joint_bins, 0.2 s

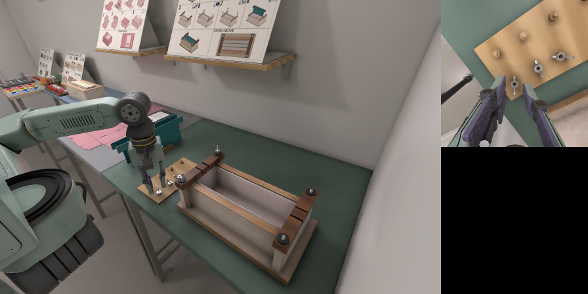R joints -96 99 69 141 68 96 75, 485 117 52, 0 1 -100, 85 -53 -1, 26. Torso joints 618. Base. Camera 252 -349 478, 64 55 -54, 62 -78 -5

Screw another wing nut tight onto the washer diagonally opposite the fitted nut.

127 124 137 131 137 124 128 56 128 128 128 128
